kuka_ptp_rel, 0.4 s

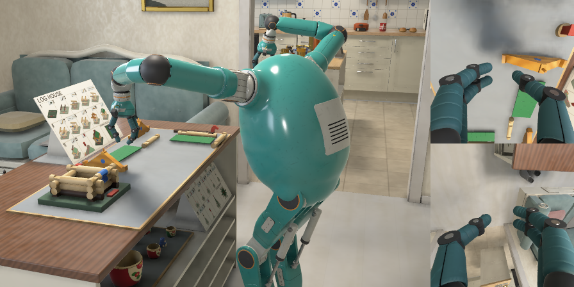R joints 69 113 -26 122 104 -90 9, 402 -394 286, 28 -11 -95, 83 52 19, 34, tips 0 -26 145, 12 25 147, -12 25 147. L joints 102 111 -90 113 -78 77 48, 388 465 140, 1 1 -100, 90 43 2, 30, tips 0 24 145, 12 -23 147, -12 -23 147. Torso joints 434. Base. Camera -1025 1526 669, 64 -71 -30, -74 -67 -1

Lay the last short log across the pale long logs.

R: PTP_REL {A1 0.03, A2 0.19, A3 0.01, A4 0.04, A5 0.12, A6 0.09, A7 -0.05}
R: GRIP(34.2)
L: PTP_REL {A1 4.90, A2 -14.94, A3 -2.69, A4 -2.44, A5 -1.36, A6 -0.68, A7 12.78}
